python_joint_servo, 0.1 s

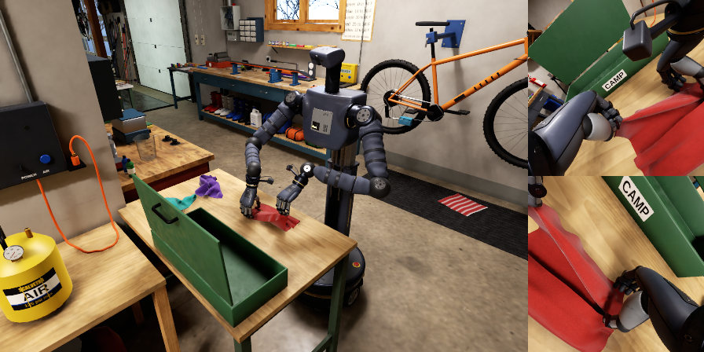R joints 44 22 -62 86 38 -81 39, 516 -77 27, -36 -9 -93, 90 22 -37, 54, tips 15 12 124, 21 81 125, 4 82 125, -12 81 121, -28 84 110. L joints 35 37 -62 118 8 -76 65, 499 100 104, 15 -5 -99, -99 8 -15, 0, tips 15 -50 120, 20 -56 125, 4 -52 124, -12 -50 121, -28 -52 109. Torso joints 766. Base. Camera 1371 953 926, -59 -66 -46, -74 68 -2
right.servo_j([0.763, 0.386, -1.075, 1.502, 0.664, -1.406, 0.675])
right.gripper.move(0.054)
right.move_thumb(0.015, 0.012, 0.124)
right.move_index(0.021, 0.081, 0.125)
right.move_middle(0.004, 0.082, 0.125)
right.move_ring(-0.012, 0.081, 0.121)
right.move_little(-0.028, 0.084, 0.110)
left.servo_j([0.606, 0.647, -1.090, 2.061, 0.146, -1.319, 1.127])
left.gripper.move(0.000)
left.move_thumb(0.015, -0.050, 0.120)
left.move_index(0.020, -0.056, 0.125)
left.move_middle(0.004, -0.052, 0.124)
left.move_ring(-0.012, -0.050, 0.121)
left.move_little(-0.028, -0.052, 0.109)
torso.move(0.766)
base.move(0.000, 0.000, 0.000)

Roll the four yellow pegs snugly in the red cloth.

right.servo_j([0.764, 0.383, -1.076, 1.495, 0.666, -1.405, 0.671])
right.move_index(0.021, 0.082, 0.125)
right.move_ring(-0.012, 0.082, 0.121)
left.servo_j([0.608, 0.645, -1.089, 2.051, 0.149, -1.312, 1.124])
left.move_thumb(0.018, -0.065, 0.113)
left.move_index(0.020, -0.041, 0.119)
left.move_middle(0.005, -0.048, 0.122)
left.move_ring(-0.012, -0.050, 0.122)
